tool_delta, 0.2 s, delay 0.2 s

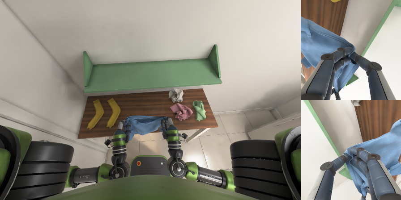R 83 599 238, -19 45 88, -20 85 -48, 0, tips 0 -5 146, 12 4 147, -12 3 147. L -137 599 220, 4 44 90, -28 -86 44, 0, tips 0 5 145, 12 -4 146, -12 -5 147. Base. Camera 1751, 0 85 52, 100 0 0

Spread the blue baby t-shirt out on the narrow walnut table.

R502507500497501500500t500524485i500480489m500481489 L503493500503501500500t500476485i500517490m500520490
